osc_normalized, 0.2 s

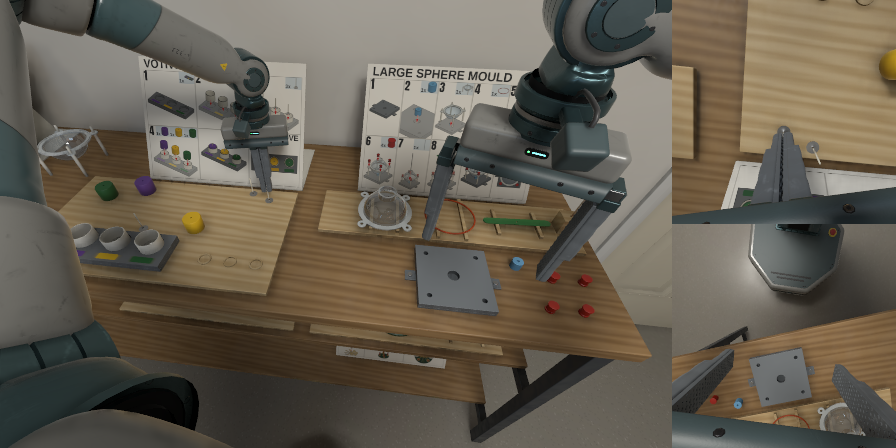R 442 -4 1097, 0 0 -100, 0 100 0, 128. L 577 466 920, -1 0 -100, -57 82 0, 1. Base. Camera 127 40 1407, 61 32 -72, 47 -88 0

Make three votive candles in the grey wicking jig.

[0.000, 0.000, 0.000, 0.000, 0.000, 0.000, -1.00, -0.004, -0.001, 0.054, 0.000, 0.000, 0.000, 1.00, 0.000, 0.000, 0.000]
